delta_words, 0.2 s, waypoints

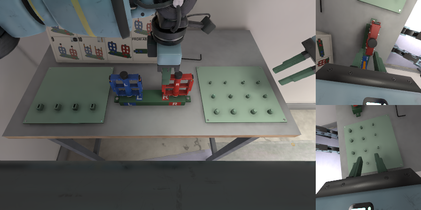R 370 349 304, -62 79 0, -1 0 100, 36. L 21 322 281, -1 100 0, 2 0 -100, 30. Base. Head 0 60. Camera 443, 0 87 50, 100 0 0

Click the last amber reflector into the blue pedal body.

R right 0 L right 0 close 13 E500500
